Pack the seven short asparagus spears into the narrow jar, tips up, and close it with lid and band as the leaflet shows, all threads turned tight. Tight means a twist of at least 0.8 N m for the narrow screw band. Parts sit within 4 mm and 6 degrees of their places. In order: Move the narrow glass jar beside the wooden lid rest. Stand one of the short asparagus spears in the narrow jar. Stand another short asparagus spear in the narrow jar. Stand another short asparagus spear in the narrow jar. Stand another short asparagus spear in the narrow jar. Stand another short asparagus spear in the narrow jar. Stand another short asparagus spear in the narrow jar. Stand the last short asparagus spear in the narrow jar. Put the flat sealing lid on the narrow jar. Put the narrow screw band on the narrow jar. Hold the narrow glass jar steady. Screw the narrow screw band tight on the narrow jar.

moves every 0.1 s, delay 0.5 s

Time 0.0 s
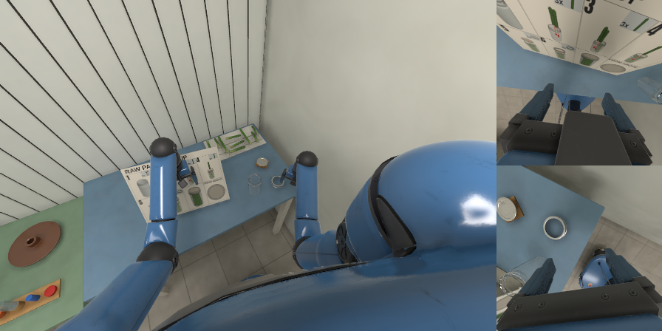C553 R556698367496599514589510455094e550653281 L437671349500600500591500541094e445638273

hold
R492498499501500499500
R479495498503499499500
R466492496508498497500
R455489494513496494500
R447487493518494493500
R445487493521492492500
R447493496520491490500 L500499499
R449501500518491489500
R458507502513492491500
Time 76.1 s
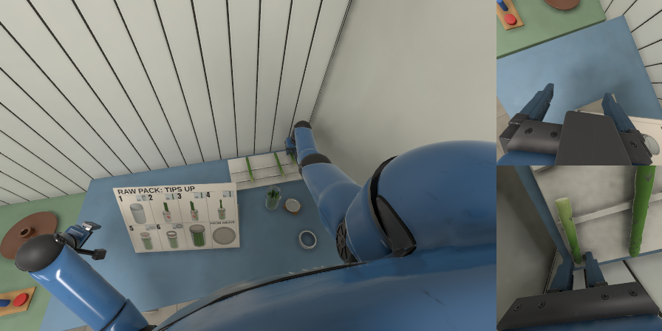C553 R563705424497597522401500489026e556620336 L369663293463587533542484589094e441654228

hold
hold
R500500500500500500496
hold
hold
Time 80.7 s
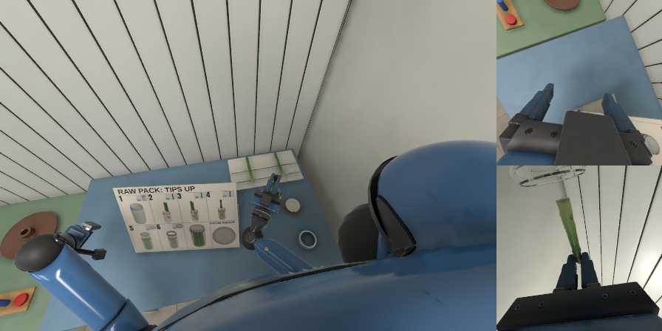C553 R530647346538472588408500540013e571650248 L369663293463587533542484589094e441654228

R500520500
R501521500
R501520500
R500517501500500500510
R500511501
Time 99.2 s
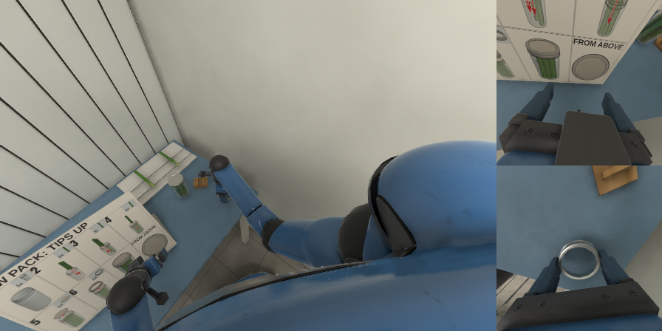C553 R477699356500600500502500600072e526648293 L420682282474586543581495559094e466645183

R493490506501462500500 L509498524491525525500
R492489506500462500500 L508500525491524526500
R490488506500462500500 L507501526492523526500
R489488506500462500500 L507502526491522527500
R488488505500462500500 L506504526491521528500
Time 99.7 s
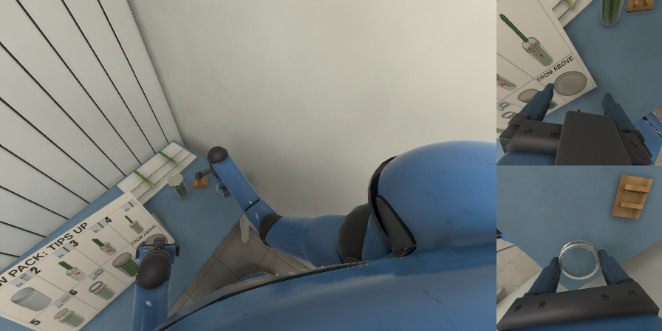C553 R476692359500600500449500586072e524646296 L426678295462580546592540508094e452649189

R487488505500462500500 L506504527491521528500
R486487505500462500500 L506505526490520528500
R486487504500461500500 L506506526489519529500
R485487503500461500500 L506506527489518530500
R484487503500462500500 L506507527488517530500
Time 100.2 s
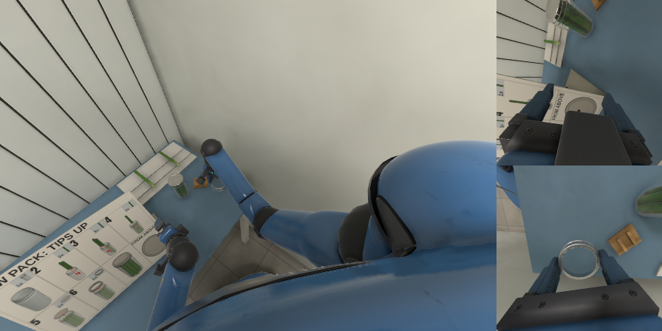C553 R470685362500600500404500529072e520643300 L430679309446565554553576462094e446652199

R484487503500462500500 L506508527487516530500
R483488502500462500500 L504509527487515530500
R483488501500462501500 L503510528487514530500
R483488501500462501500 L502510528486513530500
R483488501501462500500 L499510528485512529500
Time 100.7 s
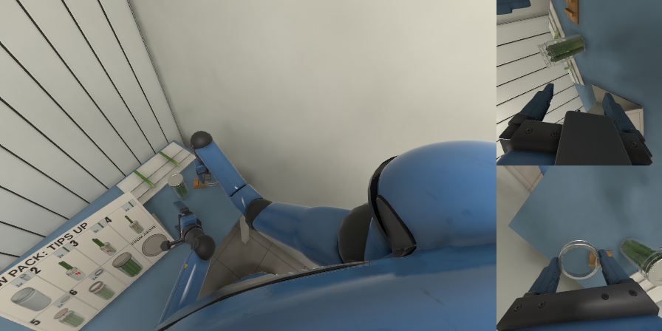C553 R462678364500600500410500456072e514638305 L433682325437543564488576437094e446654209

R483489500501461500500 L497510528485510527500
R483490499500462500500 L496508523488507522500
R483490498500462500500 L497505516491505515500
R483491497500462500500 L498502508495503508500
R484492496500462500500
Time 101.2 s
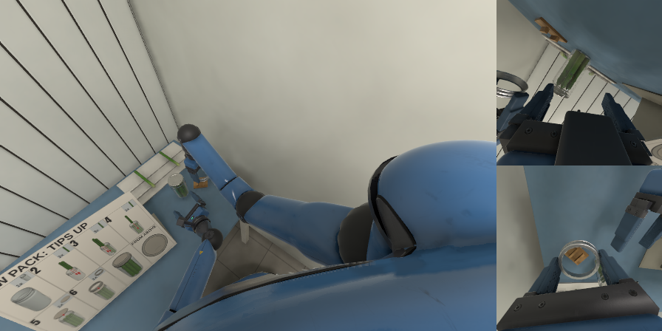C553 R452671365500600500471500404072e505631309 L434688342436522574432528433094e451655224

R485492496500462501500
R485493495500461501500
R485494494501462500500
R487496493501462500500
R488497492500462500500
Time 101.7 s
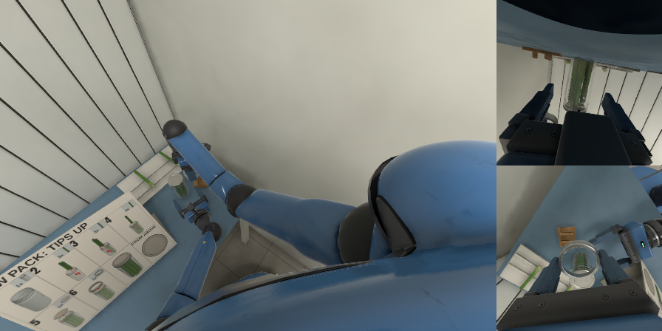C553 R443667364500600500537500407072e500626311 L433691350438517576423499437094e452654232

R488499491500462500500
R490501490500461500500
R492502489500462500500
R493503487500463500500
R495505487500465500500
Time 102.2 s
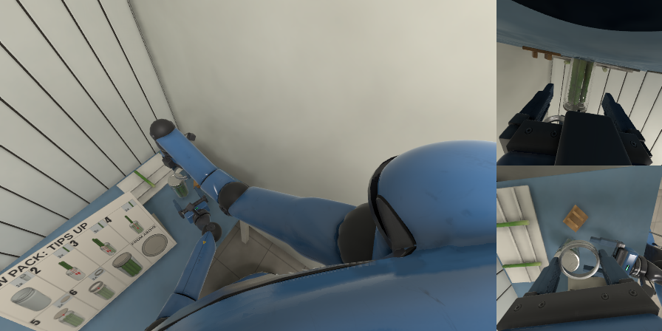C553 R435664361500600500590500457072e495622310 L433691350438517576423500437094e452654232

R497505489500472500500
R498504491500480501500
R499502495500489500500
hold
hold
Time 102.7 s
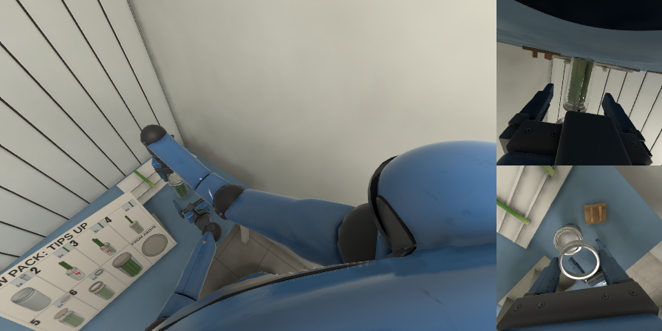C553 R430665355500600500596500528072e492621308 L433691350438517576423500437094e452654232

hold
L493504508
L486508516
L484508520
L483506521
L483504521
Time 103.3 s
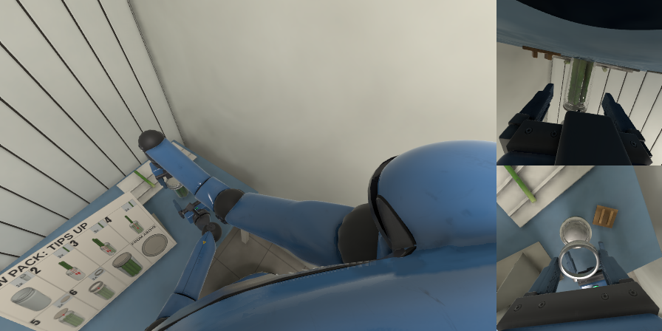C553 R429666352500600500586500552072e492623306 L433691350438517576423500437094e452654232

L484501520
L486500516
L490500512
L495500507
hold
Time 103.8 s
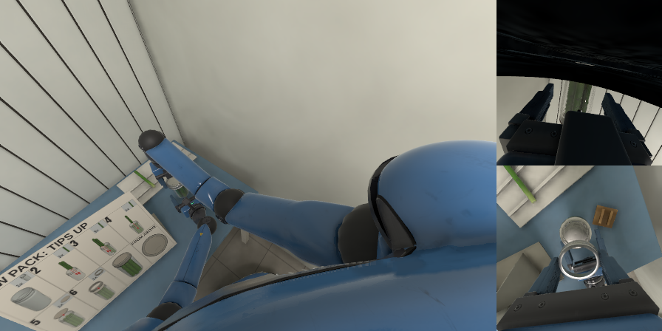C553 R429666352500600500586500552072e492623306 L426694358438517576423500437094e453652241

hold
L500499499500500500460
hold
hold
hold
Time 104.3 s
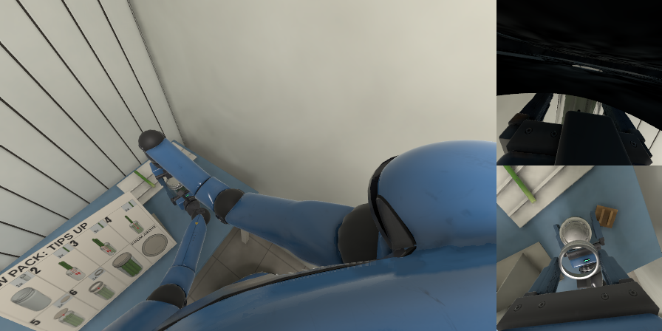C553 R429666352500600500586500552072e492623306 L420694366438517576423500437094e452650250

hold
hold
hold
hold
R496505507504500503500
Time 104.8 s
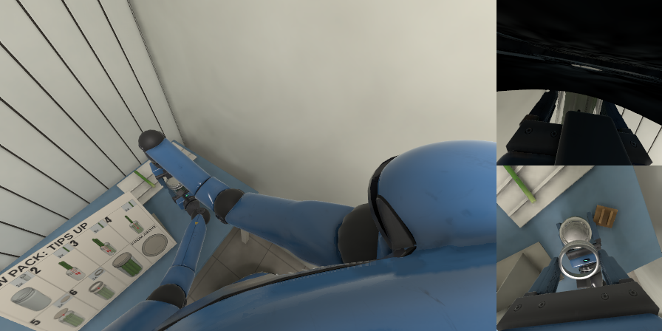C553 R429666352500600500586500552072e492623306 L419694366438517576423500437070e452650249

R492510515509500506500
R491512516510500506500
R492510514509499505500
R495505508505499503500
R499501502502500501500
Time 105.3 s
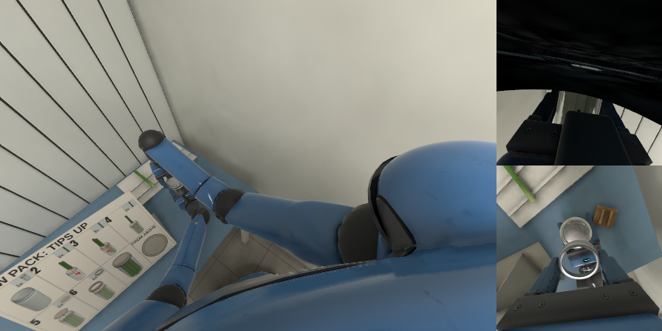C553 R429667353499600501586500552072e492623306 L419694366438517576423500437069e452650249

R500500500
hold
hold
R500502501
R499504502
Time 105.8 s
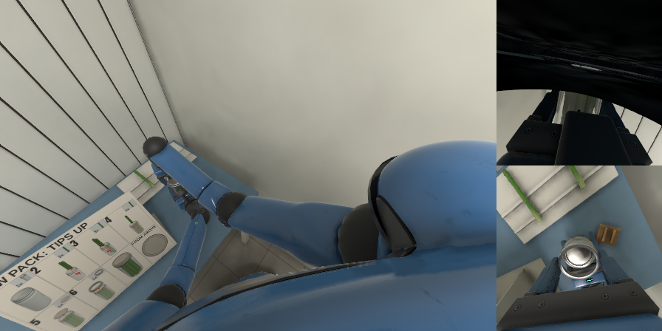C553 R425671359491598515585500552072e494626304 L419694366438517576423500437069e452650249

R499505501
R500503500
R500502501
R499501503
R498500503
R498500502499500500500
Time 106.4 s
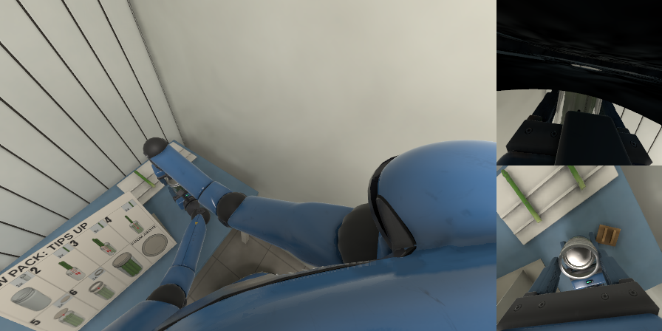C553 R425673360491599515585499552072e494625304 L419694366438517576423500437069e452650249

R499501501496500498500
R500502501492500496500
R500503501491500495500
R500503500491500495500
R500503499495500497500
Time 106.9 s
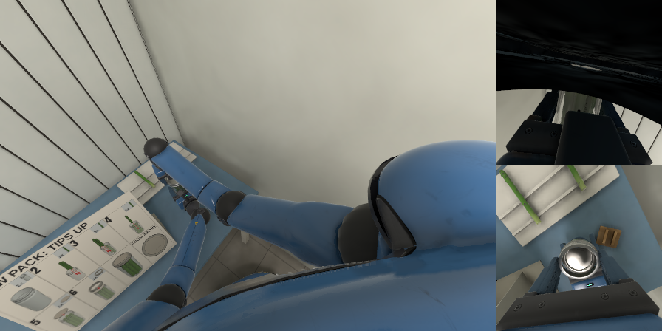C553 R424674361491599515585500552072e493625305 L419694366438517576423500437069e452650249

R501503499498500499500
R501503499
R500503500
hold
hold
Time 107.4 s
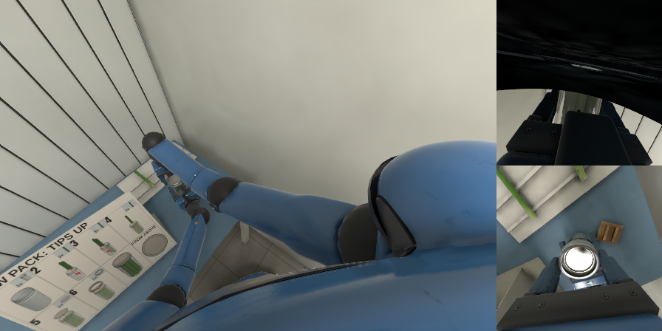C553 R424676361499600501585500552072e488614311 L419694366438517576423500437069e452650249

hold
R500501500500509500500
R500501500500520500500
R500502500500529500500
R500502500500536500500
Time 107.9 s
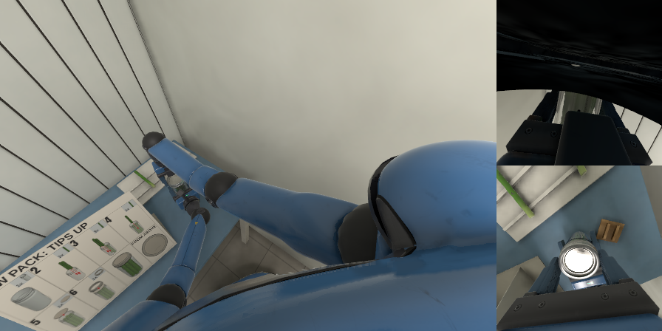C553 R424677361500600500585500552072e487612312 L419694366438517576423500437069e451650250

R500502500500540500500
R500502500500541500500
R500502500500542500500
R500502500500542500500
R500502500500542500500
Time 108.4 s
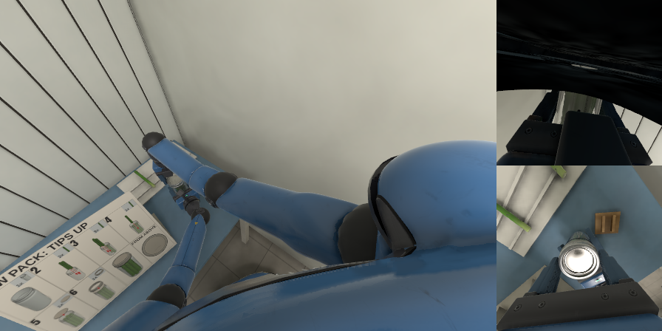C553 R424677361500600500598500520072e487612312 L419694367438517576423500437069e451650250

R500502500500542500500
R500501500500542500500
R500501500500542500500
R500501500500542500500
R500501500500542500500
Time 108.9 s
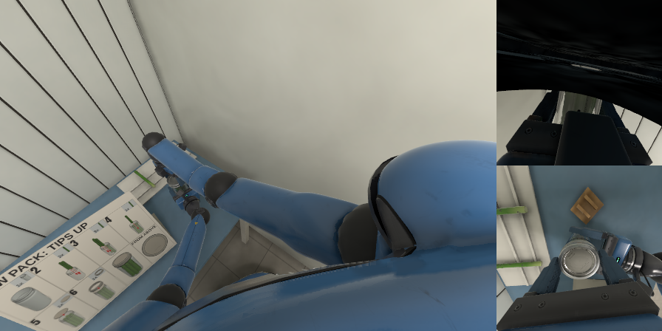C553 R424677361500600500583500445072e487612312 L419694366438517576422500437069e451650250

R500501500500541500500
R500501500500541500500
R500501500500542500500
R500501500500542500500
R500501500500541500500
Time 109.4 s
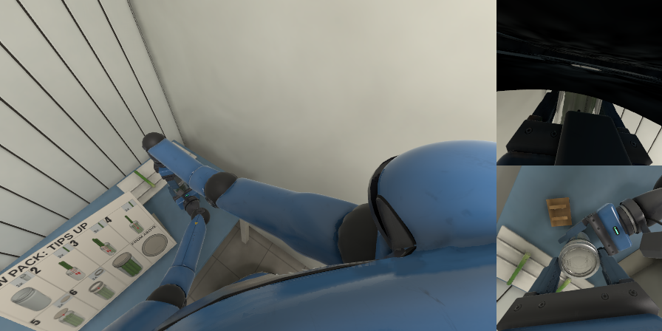C553 R424678361500600500518500402072e487612312 L419694366438517576422500437069e451650249

R500501500500541500500
R500501500500542500500
R500501500500542500500
R500501500500541500500
R500501500500541500500
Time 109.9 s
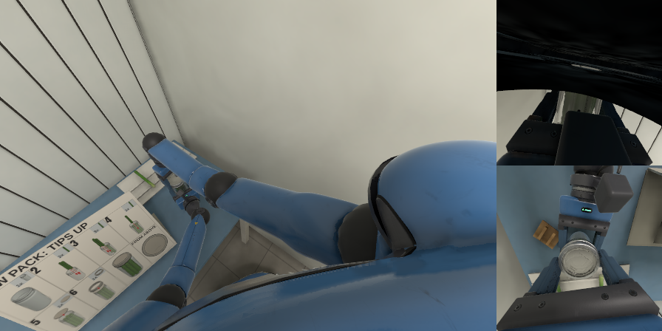C553 R424678361500600500441500419072e487612312 L419694366438517576422500437069e451650249

R500501500500541500500
R500501500500541500500
R500501500500537500500
R500501500500531500500
R500501500500524500500
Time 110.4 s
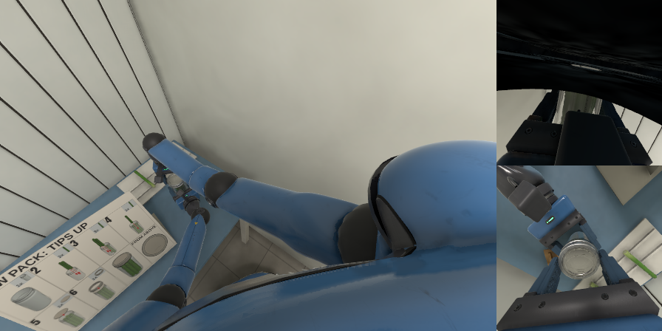C553 R424678361500600500401500486072e487612312 L419694366438517576422500437069e451650249

R500501500500518500500
R500501500500516500500
R500501500500516500500
R500501500500516500500
R500501500500515500500
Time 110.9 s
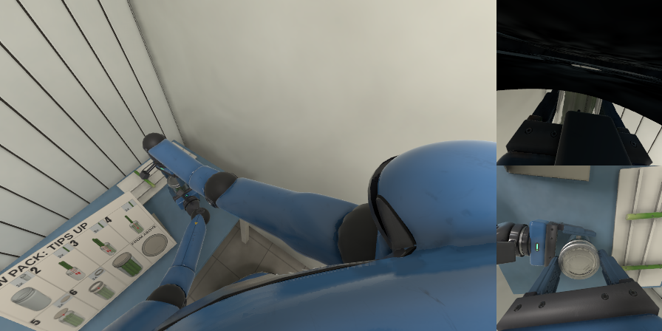C553 R424678361500600500414500552072e487612312 L419694366438517576422500437069e451650249

R500501500500510500500
hold
hold
R500501500500507500500
R500501500500512500500
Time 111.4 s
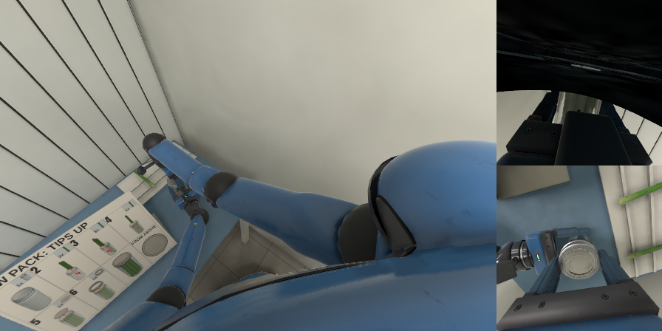C553 R424678361500600500432500573072e487612312 L420694366439517577422500438069e451650249

R500501500500513500500
R500501500500512500500
hold
R500501500500505501500
hold
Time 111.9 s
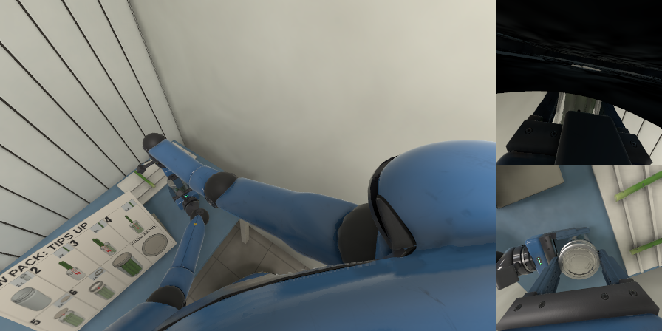C553 R424678361500600500440500580072e487612312 L419694367440517578421500439069e451650249

hold
R500501500499504500521
hold
hold
hold
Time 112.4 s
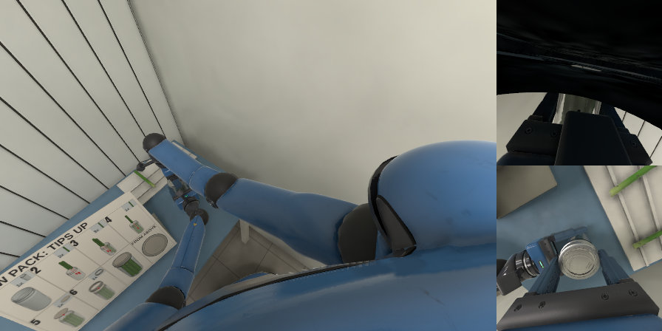C553 R424678361500600500447500585072e487612312 L420694366440517578421500439069e451650248

hold
hold
hold
hold
hold
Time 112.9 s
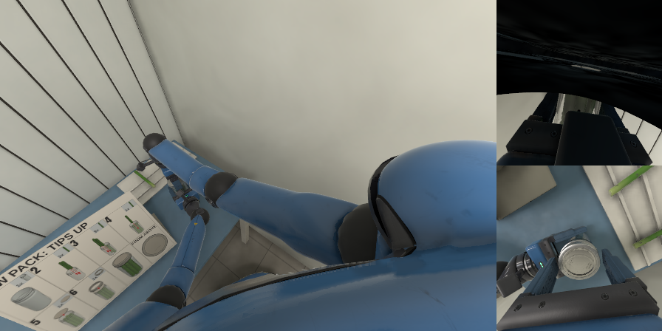C553 R424679361500600500449500586093e487612312 L419694366438517576423500437069e452650249

hold
L500499500500500500525
hold
hold
L500500499
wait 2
R500498500
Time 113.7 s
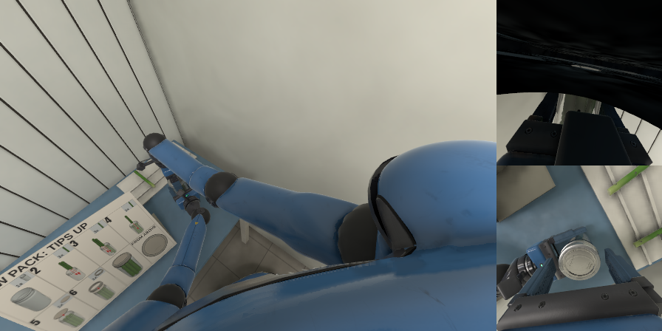C553 R424679361500600499450500586093e487612312 L419694366438517576423500437069e452650249

R500490500
R501481499501500501500
R502475498503500503500
R503472497504500505500
R504470496506500507500
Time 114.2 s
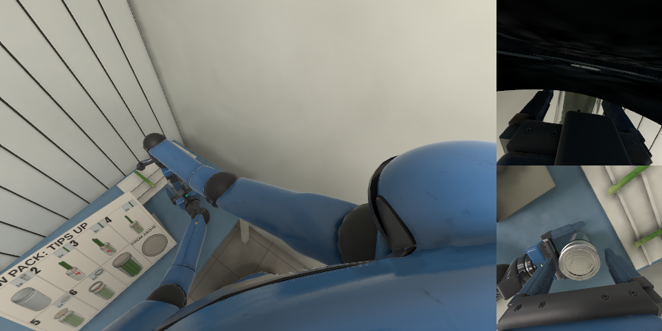C553 R424678361500600499450500586093e487612312 L419694366438517576423500437094e452650249

R506470496507500508500 L501499498
R505475496505500507500 L508499490
R503481497504500506500 L516498481
R502489499 L521497475
L522496473
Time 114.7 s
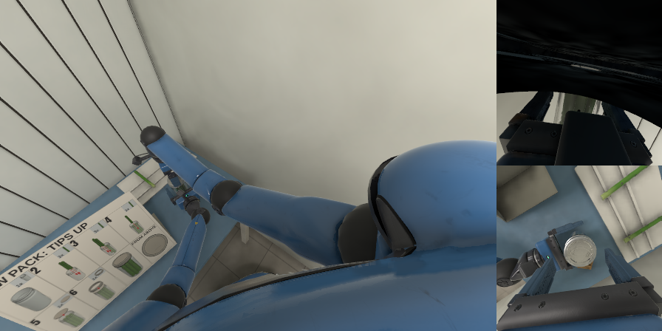C553 R425666360494600505450493586093e490618310 L419694366438517576423500437094e452650249

R499499500 L521491473
L521487474
L518486478
L514487483
L508492490
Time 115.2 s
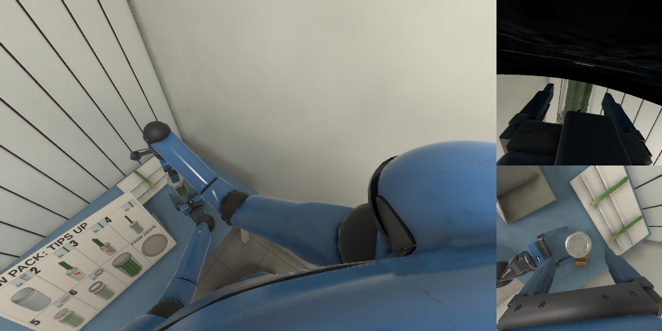C553 R427656359483598513451481585093e496626305 L427694357438518576423500437094e452652241

hold
hold
hold
hold
hold
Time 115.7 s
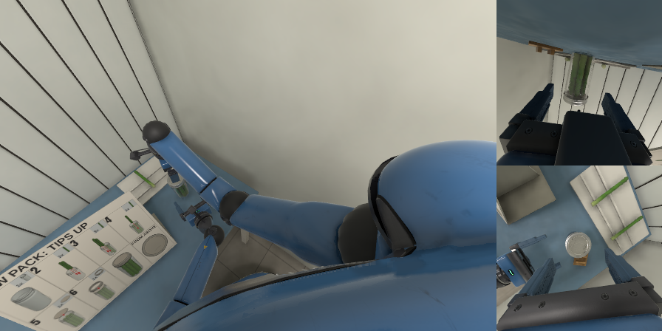C553 R427656359484598512451481585093e496626306 L437687345438518576423500437094e452654227

hold
hold
hold
hold
hold
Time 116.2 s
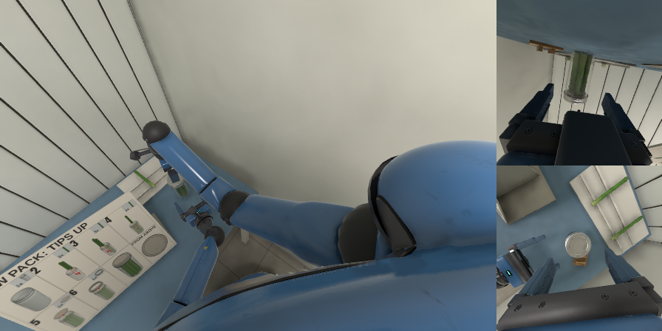C553 R427656359484598512451481585093e496626305 L437687345438517576423500437094e452654227

hold
hold
hold
hold
hold
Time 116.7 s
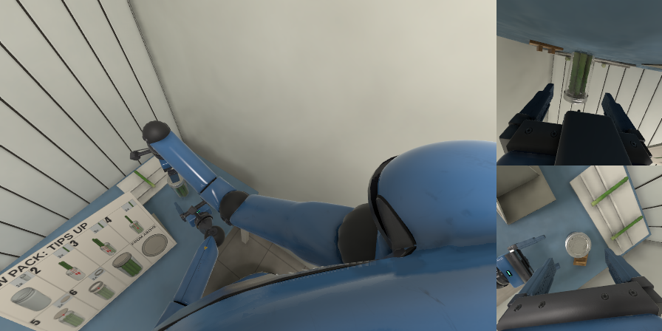C553 R427656359484598512451481585093e496626305 L437687345438517576423500437094e452654227

done
